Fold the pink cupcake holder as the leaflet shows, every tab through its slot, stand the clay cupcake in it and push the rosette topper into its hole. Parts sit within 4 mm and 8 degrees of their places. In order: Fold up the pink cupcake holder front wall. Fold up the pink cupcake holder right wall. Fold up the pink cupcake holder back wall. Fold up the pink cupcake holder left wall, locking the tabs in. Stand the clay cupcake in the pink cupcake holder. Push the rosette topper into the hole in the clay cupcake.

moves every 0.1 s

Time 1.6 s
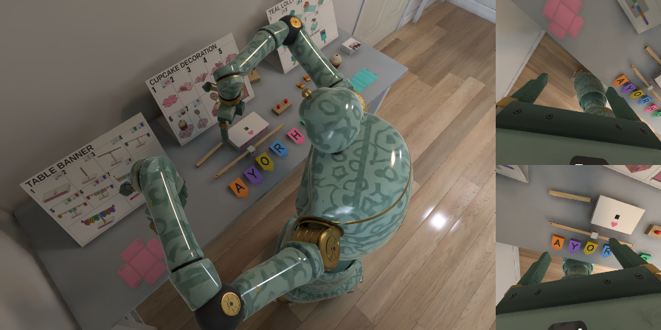C559 R484721418500600501530500595110e534665475 L450701327501600500530500595110e487661269

B522544529
B522543528
B522542528
B521541527
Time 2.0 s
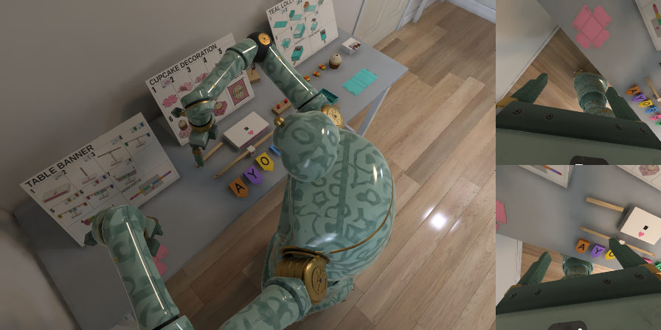C559 R464721393500600501522499598110e509665455 L438701300501600500522500598110e480661246

B520540526
B519537524
B518534522
B517531520
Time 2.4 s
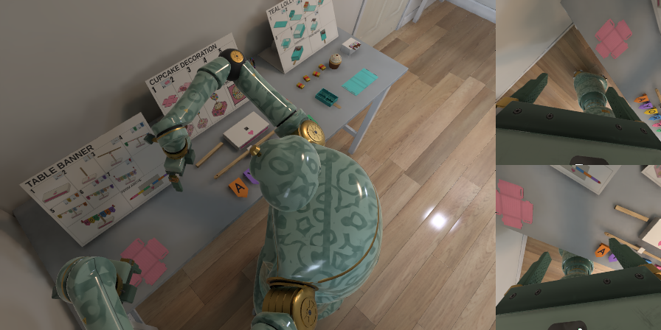C559 R449721372500600501515499599110e489665436 L430701277501600500515500599110e476661225

L501499501 B515528519
B513525517
B511521514
B509517511
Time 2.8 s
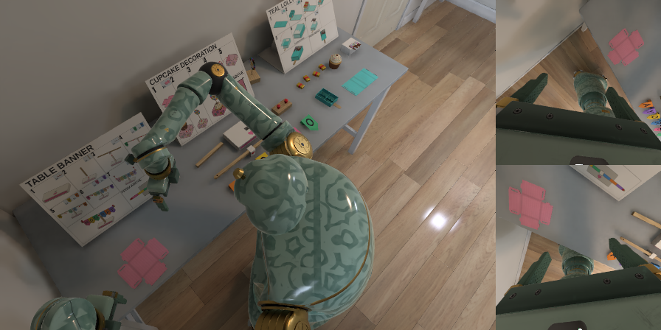C559 R441721358500600501510499599110e476665422 L426701262501600500511499599110e474661211

B507513508
B504508505
B502503502
hold
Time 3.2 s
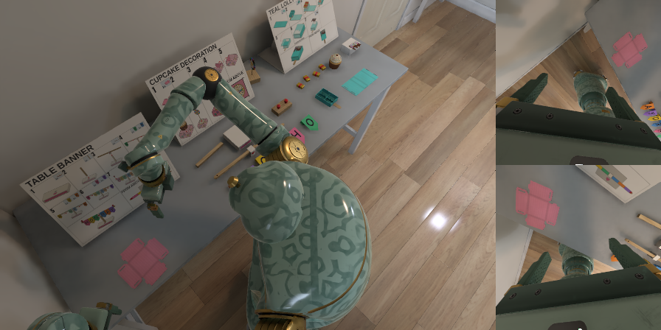C559 R438721353500600501509499600110e472665417 L425701257501600500509500600110e473661206

hold
hold
hold
hold
hold
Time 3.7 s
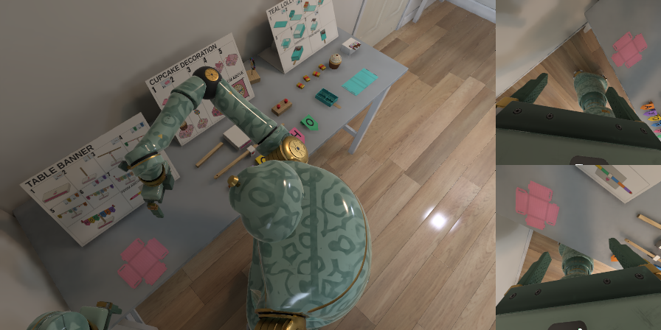C559 R438721353500600501509500600110e472665417 L425701257501600500509500600110e473661206

R492511492496505502460 L501509507502510501460
R483524483491510504460 L502520514505521502460
R477532478489513504460 L502527518506527502462
R474535475487515505460 L503529520507529503500
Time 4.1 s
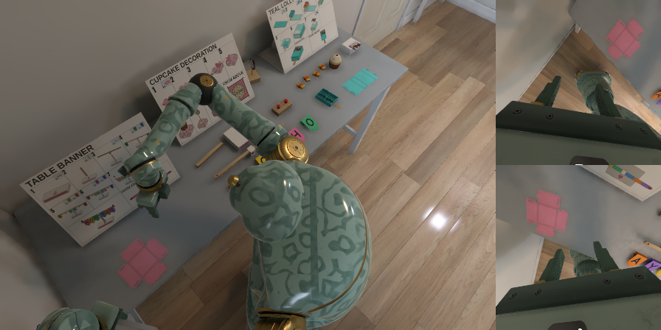C559 R431730347495599490521510597053e468673417 L425709262500600506535495594064e470667204

R473536474486516506460 L504529521508530503500
R473536474486517506471 L505529521508531503500
R472536474486517506500 L505529521508531503500
R472536475486516507500 L504529521508531503500
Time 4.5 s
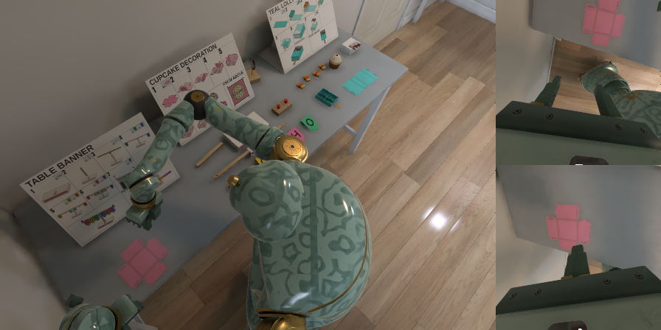C559 R420746335483595473542531585000e462688415 L427722271501598518574487567064e466679202

R472537475486516507500 L505530521507531503500
R474536477487515506500 L505530521507531503500
R483534485491510505500 L505529521508531503500
R493530493496505503500 L505529521508531503500
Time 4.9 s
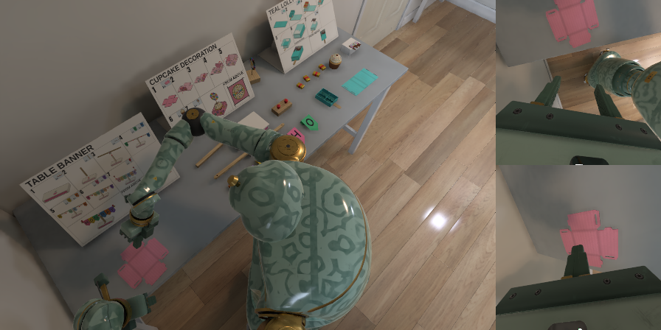C559 R409761326470588462555548569000e459703411 L429735281508596527596486523064e461691204

R498517498 L506529521507531503500
R499505499 L506529520507531503500
R500500500 L506530520508531503500
R501500500 L506529519508530503500
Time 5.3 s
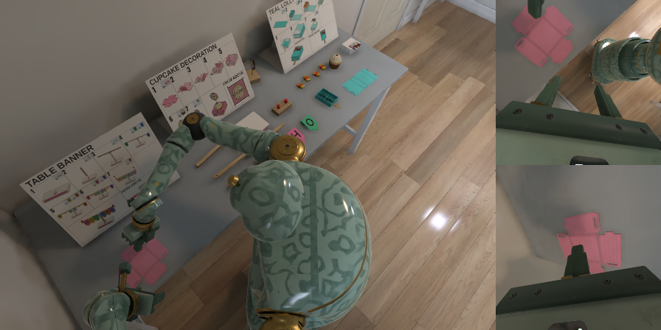C559 R409766326468587462555550567000e459706410 L431747289517594531597489481064e456703209

L506529518507530503500
L505530517507529503500
L503531512505520503500
L502529506503509502500
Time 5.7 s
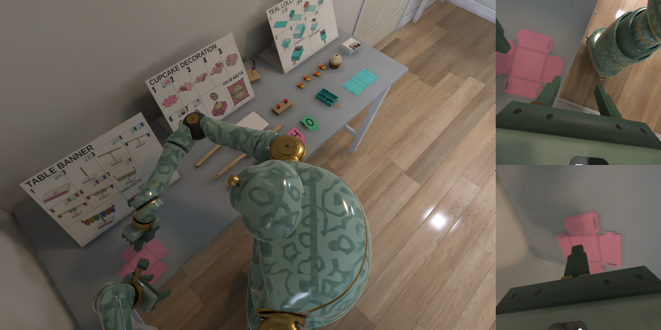C559 R409766326468587462555550567000e459706410 L433762297528591531579497438064e453714216

L502517502501503501500
hold
L500500500
hold
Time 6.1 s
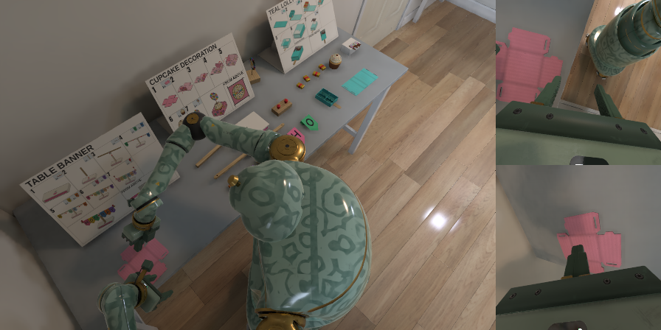C559 R409766326468587462555550567000e459706410 L434767297528591531577498436064e453717217

R501502500 L501502500
R501514499499499500500 L503514500
R502525497 L505526500e504512500
R501522498500499500500 L504524500e503510500
